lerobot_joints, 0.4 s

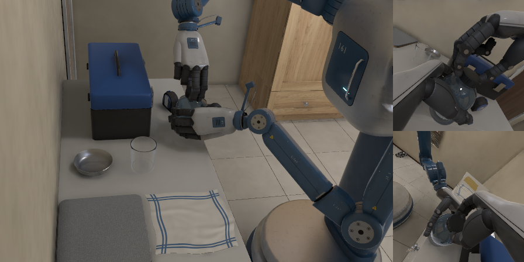R joints 101 55 -106 113 117 -51 -43, 611 -154 166, 2 0 -100, 0 100 0, 49, tips 18 32 176, 33 104 178, 8 100 178, -15 61 79, -31 59 72. L joints 10 12 -45 121 -9 -49 99, 617 -167 82, 30 -88 -38, -95 -31 -2, 104, tips 20 4 178, 30 -119 178, 6 -124 178, -17 -125 173, -38 -122 155. Torso joints 332. Camera 950 1039 864, -24 -79 -57, -97 22 11
{"right_j1.pos": 101.3, "right_j2.pos": 54.9, "right_j3.pos": -106.0, "right_j4.pos": 113.3, "right_j5.pos": 117.2, "right_j6.pos": -51.0, "right_j7.pos": -43.4, "right_grip.pos": 36, "right_thumb_x.pos": 18.5, "right_thumb_y.pos": 31.9, "right_thumb_z.pos": 176.2, "right_index_x.pos": 33.2, "right_index_y.pos": 104.3, "right_index_z.pos": 177.7, "right_middle_x.pos": 8.4, "right_middle_y.pos": 100.2, "right_middle_z.pos": 178.0, "right_ring_x.pos": -14.7, "right_ring_y.pos": 60.7, "right_ring_z.pos": 79.2, "right_little_x.pos": -31.2, "right_little_y.pos": 59.5, "right_little_z.pos": 72.1, "left_j1.pos": 9.7, "left_j2.pos": 12.1, "left_j3.pos": -45.2, "left_j4.pos": 121.3, "left_j5.pos": -9.2, "left_j6.pos": -49.3, "left_j7.pos": 99.4, "left_grip.pos": 76, "left_thumb_x.pos": 20.2, "left_thumb_y.pos": 3.6, "left_thumb_z.pos": 177.5, "left_index_x.pos": 29.7, "left_index_y.pos": -119.0, "left_index_z.pos": 178.1, "left_middle_x.pos": 5.9, "left_middle_y.pos": -123.6, "left_middle_z.pos": 178.2, "left_ring_x.pos": -17.5, "left_ring_y.pos": -125.5, "left_ring_z.pos": 172.7, "left_little_x.pos": -38.4, "left_little_y.pos": -121.7, "left_little_z.pos": 154.9, "t1.pos": 331.9}

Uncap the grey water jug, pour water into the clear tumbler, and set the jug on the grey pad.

{"right_j1.pos": 95.6, "right_j2.pos": 48.1, "right_j3.pos": -99.1, "right_j4.pos": 103.5, "right_j5.pos": 127.5, "right_j6.pos": -71.0, "right_j7.pos": -73.4, "right_grip.pos": 25, "right_thumb_x.pos": 24.7, "right_thumb_y.pos": 54.9, "right_thumb_z.pos": 171.3, "right_index_x.pos": 32.0, "right_index_y.pos": 90.7, "right_index_z.pos": 175.0, "right_middle_x.pos": 8.0, "right_middle_y.pos": 86.0, "right_middle_z.pos": 173.6, "right_ring_x.pos": -14.2, "right_ring_y.pos": 60.5, "right_ring_z.pos": 79.1, "right_little_x.pos": -30.6, "right_little_y.pos": 59.4, "right_little_z.pos": 72.2, "left_j1.pos": 10.2, "left_j2.pos": 12.4, "left_j3.pos": -45.0, "left_j4.pos": 121.1, "left_j5.pos": -7.5, "left_j6.pos": -49.4, "left_j7.pos": 99.6, "left_grip.pos": 66, "left_thumb_x.pos": 19.2, "left_thumb_y.pos": -35.3, "left_thumb_z.pos": 180.5, "left_index_x.pos": 28.3, "left_index_y.pos": -95.7, "left_index_z.pos": 176.1, "left_middle_x.pos": 5.6, "left_middle_y.pos": -110.9, "left_middle_z.pos": 177.0, "left_ring_x.pos": -16.8, "left_ring_y.pos": -118.1, "left_ring_z.pos": 172.6, "left_little_x.pos": -38.3, "left_little_y.pos": -114.7, "left_little_z.pos": 155.9, "t1.pos": 331.8}
